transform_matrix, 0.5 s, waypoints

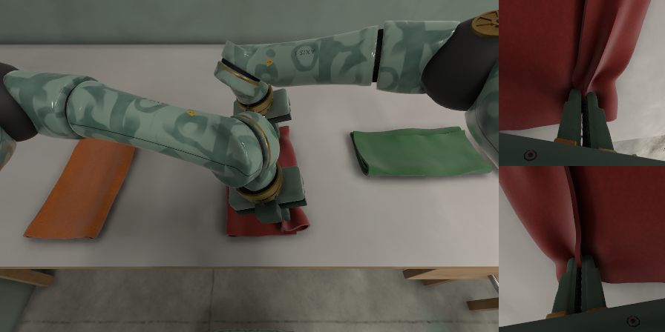R 584 -60 824, 18 -35 -92, 7 94 -34, 3. L 376 -62 824, 1 -35 -94, 0 -94 35, 4. Base. Head 0 54. Camera 200 0 1226, 58 0 -81, 0 -100 0
right matrix: -0.981 0.068 0.182 0.584 0.001 0.938 -0.347 -0.060 -0.194 -0.340 -0.920 0.824; gripper: 0.003
left matrix: 1.000 -0.003 0.007 0.376 0.000 -0.937 -0.350 -0.062 0.008 0.350 -0.937 0.824; gripper: 0.004
base: 0.000 0.000 0.000
head: -0.001 0.948

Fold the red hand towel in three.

right matrix: -0.981 0.065 0.181 0.585 -0.001 0.940 -0.341 -0.042 -0.193 -0.335 -0.922 0.822; gripper: 0.001
left matrix: 1.000 -0.001 0.005 0.376 0.001 -0.937 -0.348 -0.050 0.005 0.348 -0.937 0.822; gripper: 0.002
head: -0.001 0.950
